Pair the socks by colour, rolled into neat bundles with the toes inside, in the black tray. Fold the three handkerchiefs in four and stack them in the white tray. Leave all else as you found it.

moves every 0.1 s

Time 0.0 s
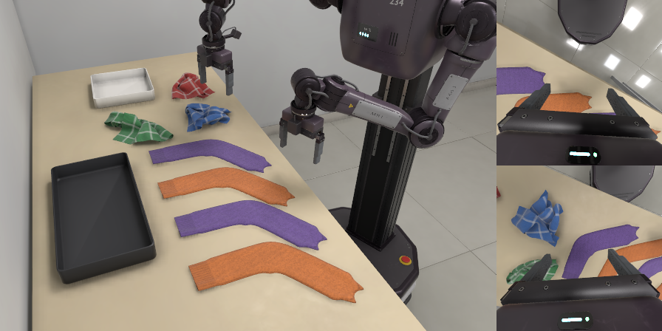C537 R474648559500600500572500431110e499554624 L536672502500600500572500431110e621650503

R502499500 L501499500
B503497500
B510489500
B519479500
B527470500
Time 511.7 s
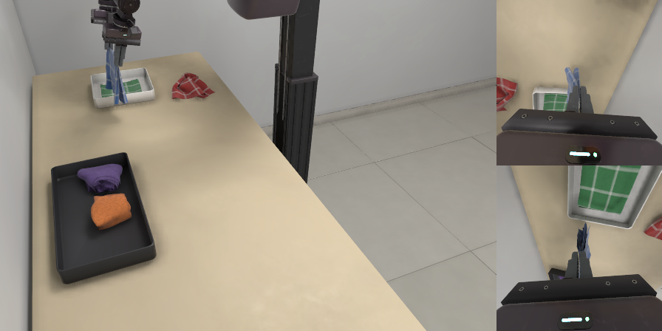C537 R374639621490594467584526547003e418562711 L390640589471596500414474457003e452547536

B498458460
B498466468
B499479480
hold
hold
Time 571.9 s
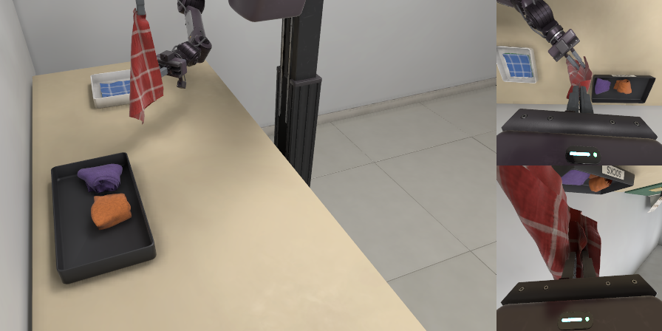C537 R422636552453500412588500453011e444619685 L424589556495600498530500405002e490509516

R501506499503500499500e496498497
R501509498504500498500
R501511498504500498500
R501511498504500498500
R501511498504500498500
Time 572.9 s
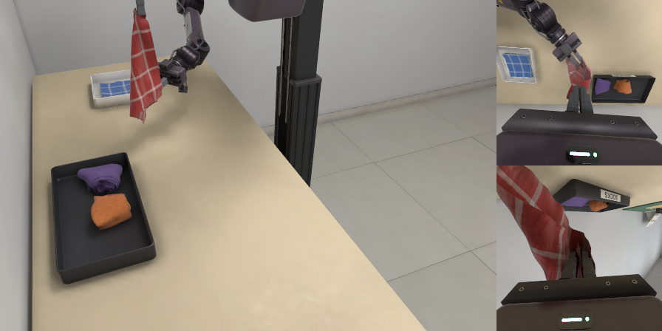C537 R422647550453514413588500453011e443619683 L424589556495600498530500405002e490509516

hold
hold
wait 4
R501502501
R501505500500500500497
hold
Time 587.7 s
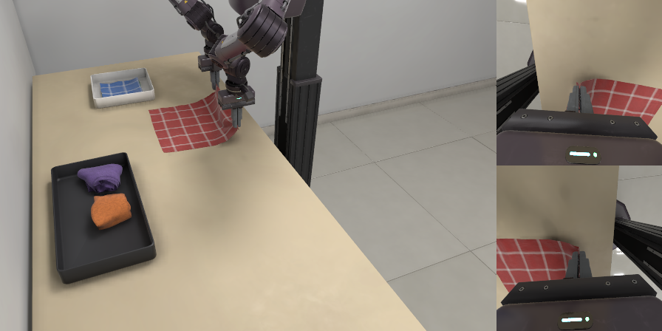C537 R468680623501600497593500537002e412579665 L490682557499600504407500463002e508578489

R491483497501500498500 L493486498500500498500
R487481496501500497500 L490484497501501497500
R486483496501500497500 L489485497501501497500
R486486495501501497500 L488487497501500497500
R486488495501501497500 L488489497501500497500
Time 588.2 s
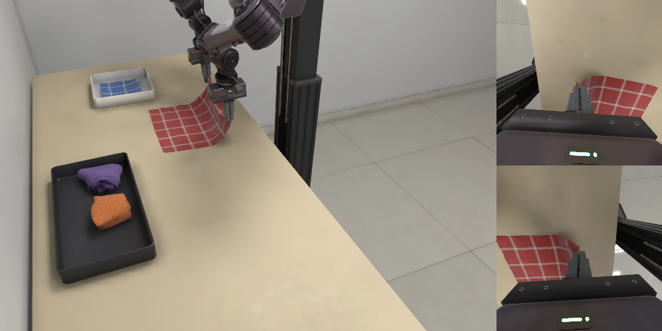C537 R460671620507600499593494536002e410570669 L483674555504600506407506464002e506573488

R484491495501500498500 L486492496501501498500
R483494495501500497500 L486496496501501497500
R483497495502501496500 L485498495501501496500
R480499494502501495500e500493503 L483499495502501495500
R478500494502501494500e500493501 L482500495502501494500
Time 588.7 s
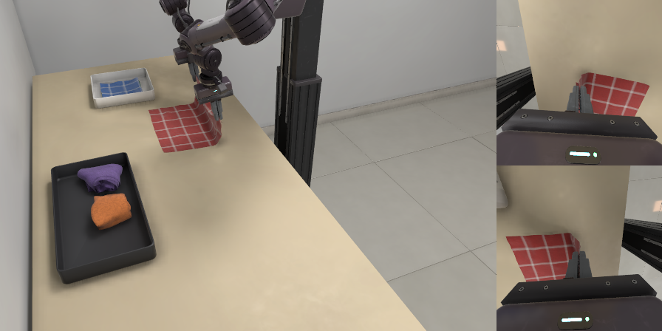C537 R450669617514599502593486535002e410565673 L474672552512599508407514466002e501571489

R478500494502501493500e500496501 L481500495502501493500
R479500494502501493500e500498498 L480499495502500494500
R479500494502501494500e499496494 L481500495502500494500
R480502494502500494500e499499492 L483503496502501494500
R481504495502500494500 L484505496502501494500
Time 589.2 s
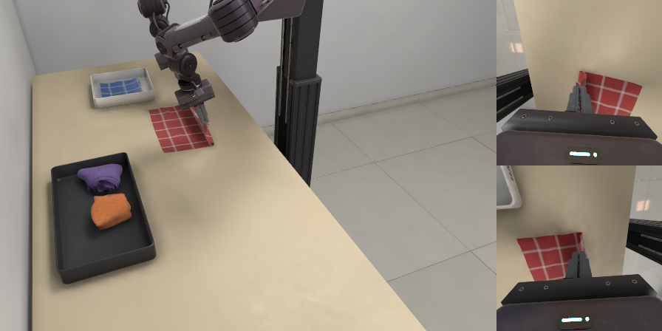C537 R438670613527596506590473533002e410563671 L464673549524596512409527468002e492571493

R482508496502500494500 L484507496502500494500
R483511496502500494500 L485510496502500494500
R484512496502501494500 L486511497502500494500
R485513496502501494500 L487511497502500494500
R486513496502500495500 L488511497502501495500e479505517
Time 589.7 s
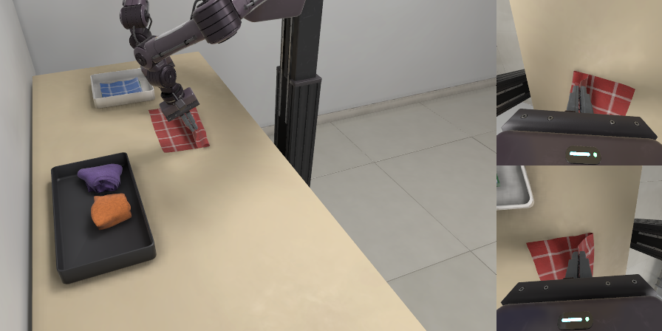C537 R428676610539592509587461530002e410567664 L455679546536592516413539469002e483574500

R486512496502500495500 L489510497502501495500
R488512497502501495500 L489510497501500495500
R488512497502501496500 L491511497501500495500
R489513497502500496500 L492510498502500496500e480506520
R491513498501500496500 L493510498502501496500e482503521
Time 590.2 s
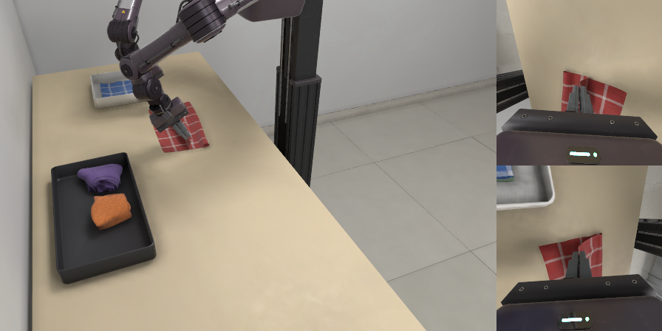C537 R421683608546588512583452528002e411573653 L450685545544588519417548471002e473577509

R496508499501500497500 L495506499e486502516
L499501500500500499500
hold
hold
hold
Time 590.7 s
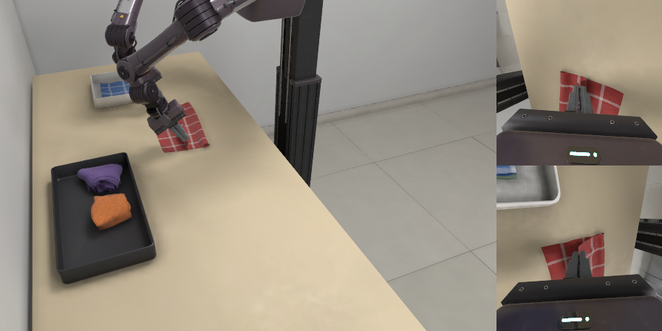C537 R420685608548587513582450528002e412575650 L448686544546587519418550472002e470578513

hold
hold
hold
R495503499 L496503500
R490508498500500499500 L490507498500500499500
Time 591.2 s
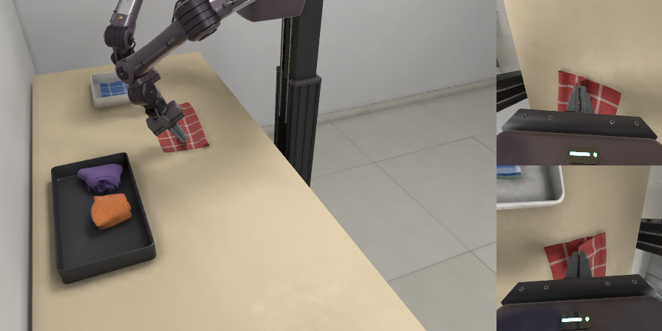C537 R418686607549586513582450528002e413576649 L447688544546586520418550472002e470578514

R489510498 L489508498
R490509499500500499500 L491507498500500499500
R493508499 L494507498500500499500
R495508499501500499500 L495506499500500499500
R496507499 L497505500
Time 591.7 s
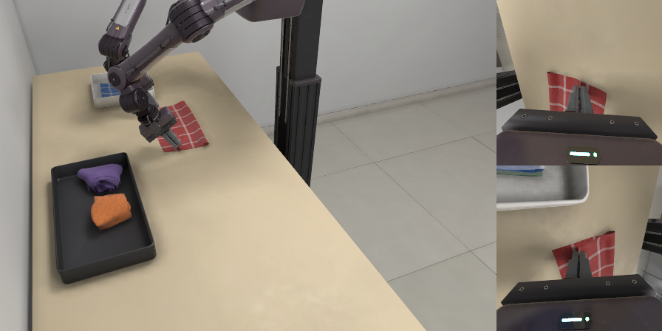C537 R413691606551585514581448528002e417581640 L442692543548585520419552472002e465582523

R498506500 L498504499500500499500
R499503501500500500500 L499502500
hold
hold
R502499501
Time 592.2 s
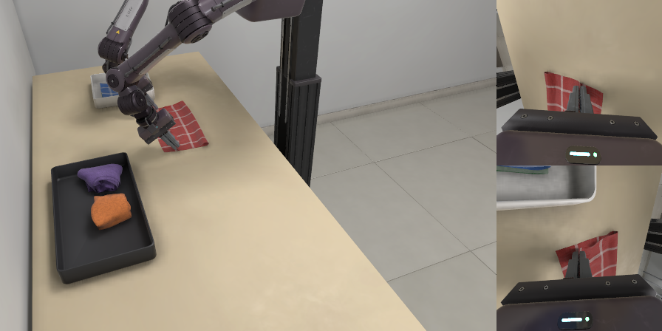C537 R412693606551585514580447527002e418583637 L441693543549585520420553472002e464584527

L502499500
hold
hold
hold
R503499502 L503499501
hold
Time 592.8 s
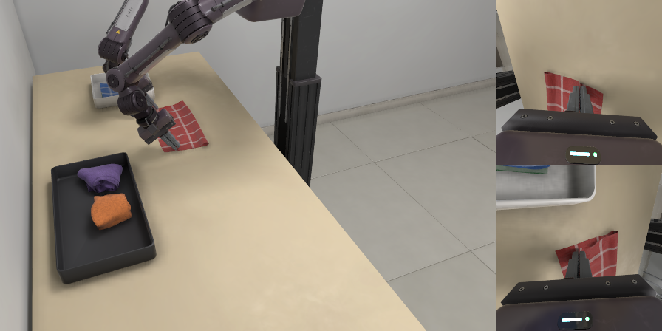C537 R412693606551585514580447527002e418583637 L441693542549585520420553472002e464584526

L503498500
hold
hold
hold
R502498501500500501510 L501498501500500501510
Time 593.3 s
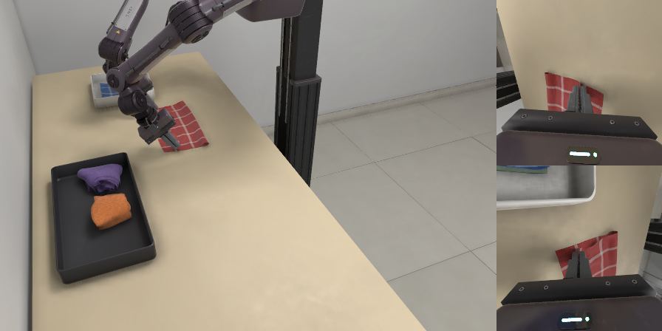C537 R412693606551585514580447527002e418583637 L441693542549585520420553472002e464584526

R502497501499500502500 L501497501500500502500
R501497501499500502500 L501497500500500502500
R500497501499500502515 L501497500499500502511
R500497501499500503500 L500497500499500503500
R500497500499500504505 L500497499499500504505
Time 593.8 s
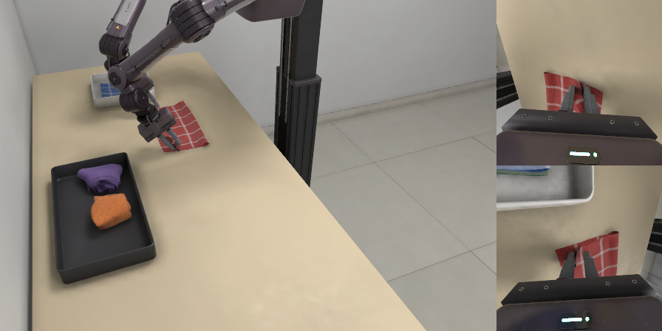C537 R412692606547587512583452528021e416581641 L440692542545587519417549472022e465582522

R500496500498500504500 L500497500498500505500
R499496499498500504506 L500497500498500505506
R495496499499500505500 L499494500499500504500
R491494497499500505506 L498492499499500504506
R488493496498500504500 L498490499498500504500
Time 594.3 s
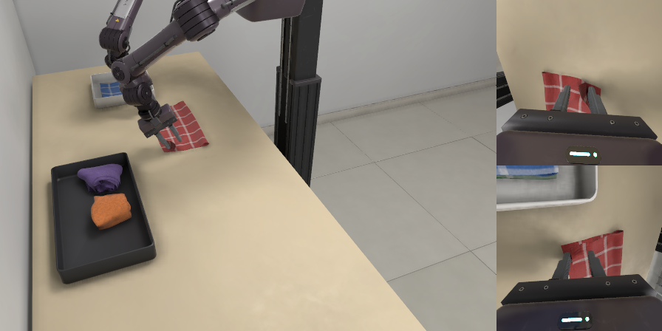C537 R408690604539592510587460530033e414578646 L439689541537591516413541471034e469578515

R488493495498500504500 L497489499498500504500
R490491496498500505500 L495489498498500505500
R493489497498500506500 L493491498498500506500
R494487499498500507500 L491491497498500507500
R496487499498500506500 L490491496498500506500
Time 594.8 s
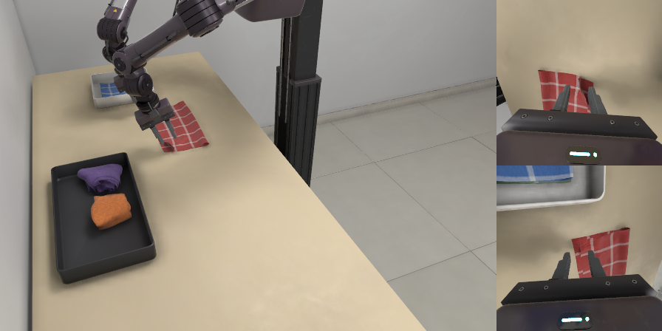C537 R403684602529595506590470531033e412573650 L435684540527595512410530469034e472574510

R499491500 L494495497499500504500
R500496500499500501500
hold
R501500501 L501499501
hold
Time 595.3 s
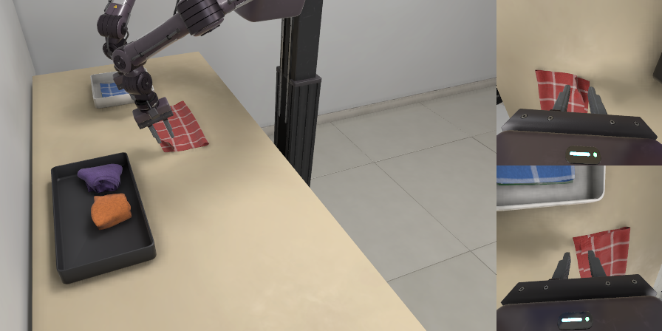C537 R402683602527596505591472531033e411571652 L433684539525596512409527469034e473573509

hold
hold
hold
L500499501
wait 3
L509501503498499503494
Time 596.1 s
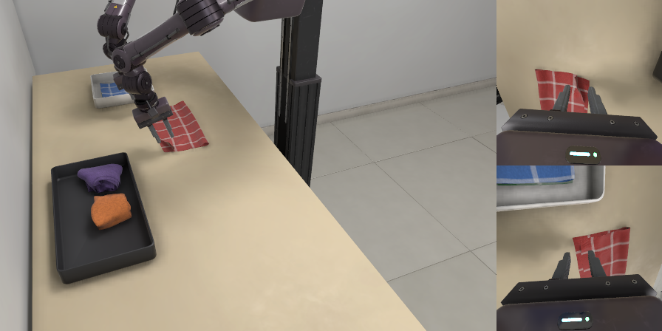C537 R403683602527596505591472531033e411571652 L433683539525596512409527469034e472573509

L516502506496498506500
L518502506496498507500
L515502506496498508500
L511504505496498507500
L508506503496498507494
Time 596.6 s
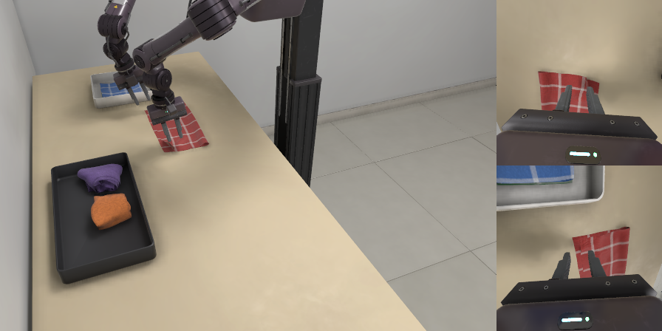C537 R403683602527596505591472531033e411571652 L440685542513599506408514465028e480573502

L505510502497499506500e503503498
L504514502497500506494e500505501
L502515502498500506500
L502514501498500505494
L499508499
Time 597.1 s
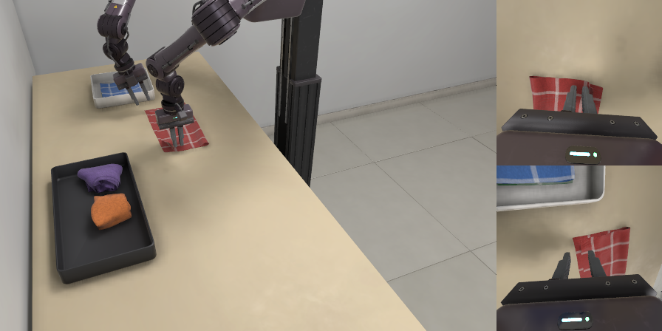C537 R402683602527596505591472531033e411571652 L442692543502600501407502463011e482576501

L495503498500500501497
L492500497
L490500497
L491500497
L493500498
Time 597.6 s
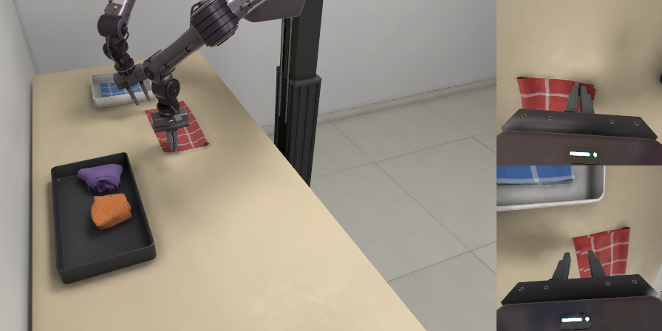C537 R402683602527596505591472531033e411571652 L438694541500600500407500463004e481577502

L497501499
L499502500
L501503500
L501503500
hold
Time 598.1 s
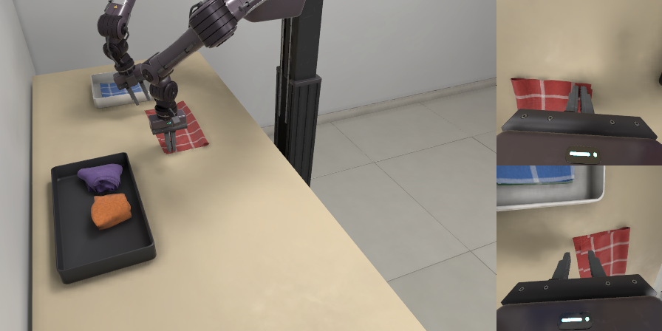C537 R403683602527596505591472531033e411571652 L436695540500600500407500463004e480578503

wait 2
L501500501500500500506
L500497501
L500493501501500501511
L500486500
L500480500501500500505
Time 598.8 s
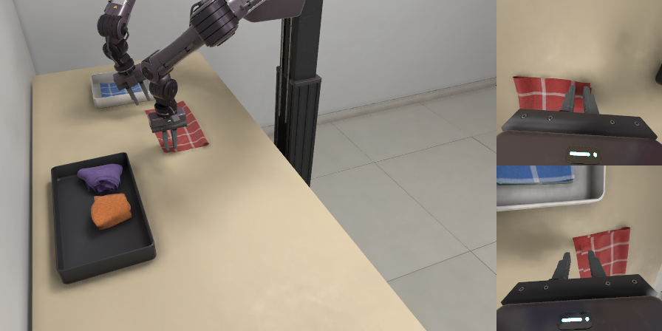C537 R403683602528596505591472531033e411571652 L436692540499600501407500463015e481576502

L500475500502500500500
L500475500e505485493
L500483500e501489497
L501494501500500500500e499497500
Le497500502
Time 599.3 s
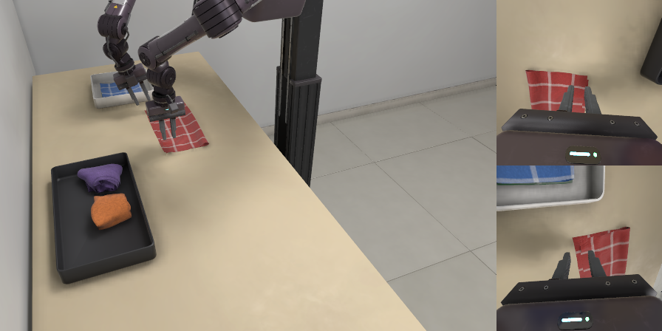C537 R403683602527596505591472531033e411571652 L436683540499600503407500463020e483571499

hold
hold
R501495500498494503500 L502495501500494501503
R501490499496488505500e498486502 L503491502500488501506
R501489498496486506500 L505489503500487500500
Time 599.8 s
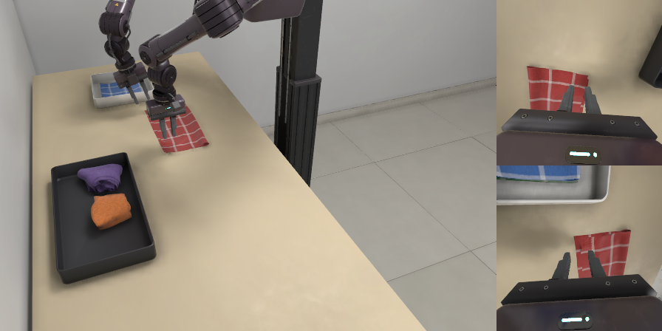C537 R402681601523597505589477540033e410568653 L436681541498600503411500455020e485570498

R501490497496485506500 L506490503500487500509
R501491497495485506500 L506491504501486500500
R501491496495485506500 L507492505501486500503
R502493495495485506500 L508493506500486501500
R502494494495485506500 L508494506500487501503
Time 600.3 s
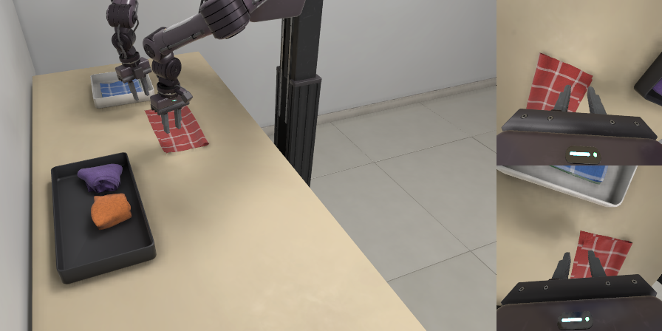C537 R403677599512599502577490563033e410562656 L439677542497600504424500435032e488570496

R502496495496486505500 L509496506500487500500
R502497494496486505503 L509498507500487500500
R503498493497486503500 L510499509501486501500
R505499493498486500500 L512499511501486501500
R506500492499485499500 L514500515501486501500
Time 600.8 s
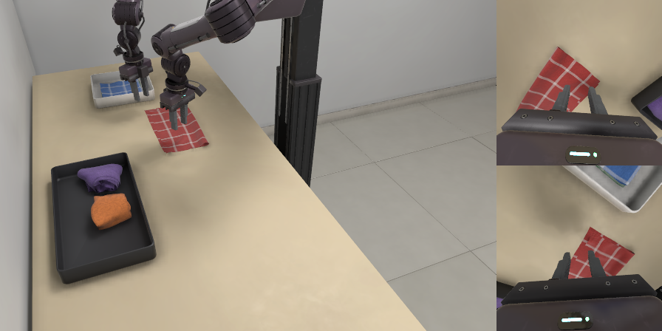C537 R404676595505600497554500584033e410559655 L445676547495600503446500416035e491572494

R506500491500485499504 L515500518500486501503e497504502
R506500490500486499500 L516500521500486501500
R506501490499486499500 L515500523501486501504
R506501489499486498500 L514501524501485501500
R507501489499486498500e502507487 L513501524500485502505
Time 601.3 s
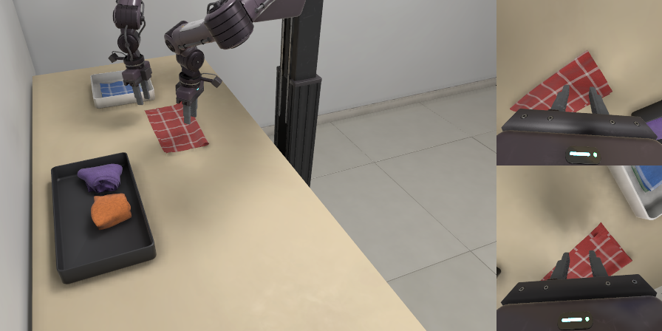C537 R407676589509600498529500596037e411559648 L452676558492600502471500404039e489576496

R507501489499486499500e502510490 L510501523500486502500
R508501488499485499503e503512490 L507502522500486501500
R508502488500485498500 L504503521500485501500
R508504488500485498500 L502504521500484501500
R509507488500485498500 L501507521501484500500
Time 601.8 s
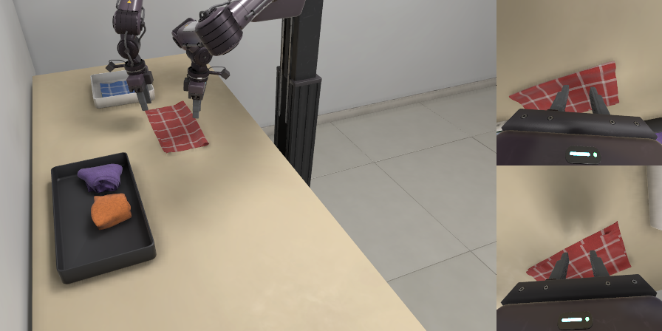C537 R411678582512599500500500600040e413563641 L455678570489599500500500400040e482583503

R510509488501484497500 L500509522500485500500
R510511487501484497500e511517478 L498511524500485501500
R510513487500485498500 L496512524500484501500e485515524
R511514487500485497500 L495514524500484501500e489518525
R510513487500485498500e516518477 L494514523500485501500e504533523
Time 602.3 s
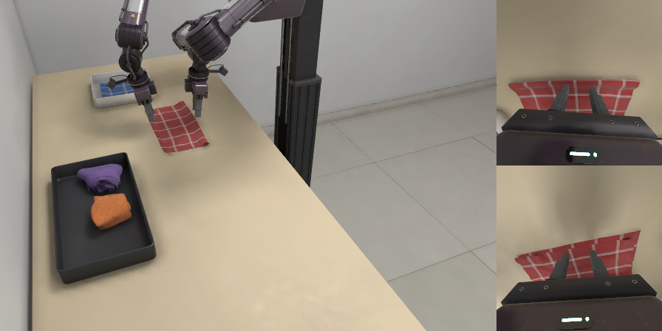C537 R416685574517598506471500596040e419570628 L454684583489599497530500404040e475593516

R507508492500491499500 L497508514500491500500e511529514
hold
R501499501
hold
hold
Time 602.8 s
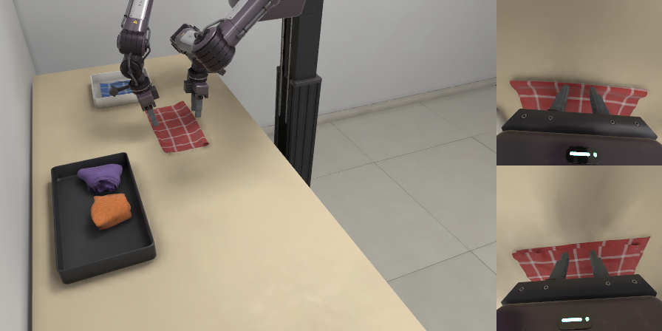C537 R418687572518598507463500593040e421573625 L453687586489599496537500407040e478600520

hold
R500499501
hold
R500499501
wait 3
R502505501e503509499 L499506499
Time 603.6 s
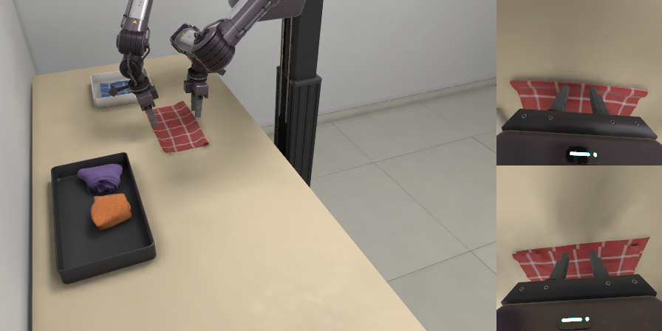C537 R417687572518598507463500593040e421573625 L452687586489599496537500407040e478600520

R504511502499500501500e502515501 L497512498
R504512502e503514501 L497513498
R502510502500500501500 L498511499
R502508501 L500509500
R502508501 L501508500
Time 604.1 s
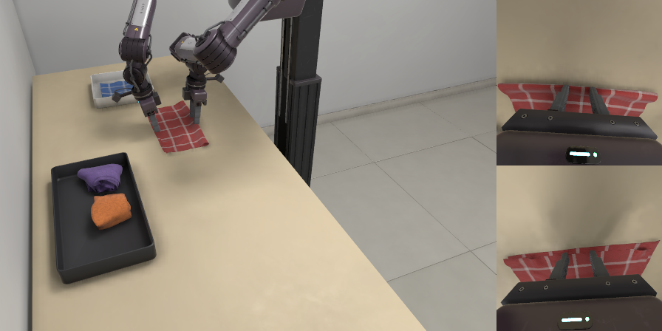C537 R418693572517598507463500593040e423579626 L451693585489599496537500407040e479602520

R500506501 L501507500
R501505501 L502508500
L503507499
R501501501500499500497
R501501501499499500496
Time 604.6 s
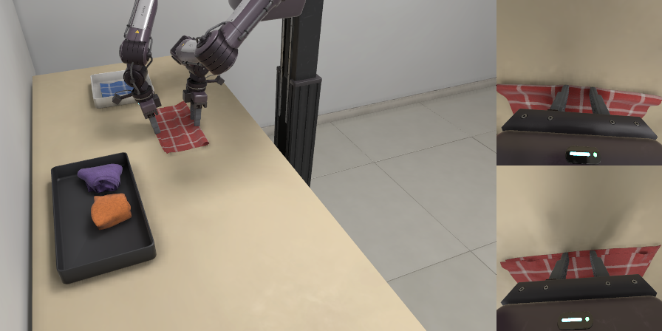C537 R418695572516598507463500593040e424580625 L451695585489599496537500407040e479603520

R501501501499500500509
hold
R501501501500500500500
hold
hold
